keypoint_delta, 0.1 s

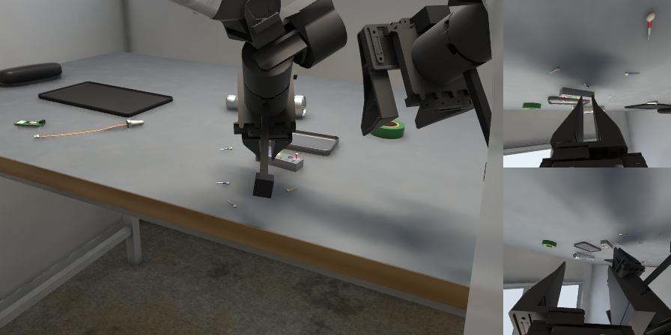R 178 174 531, -26 57 78, -94 2 -34, 75. L 28 255 624, 3 69 73, -100 6 -1, 16. Camera 1085, 1 40 91, 100 -3 0

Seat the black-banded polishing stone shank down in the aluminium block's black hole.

R500500500 L500506501499498501499498501
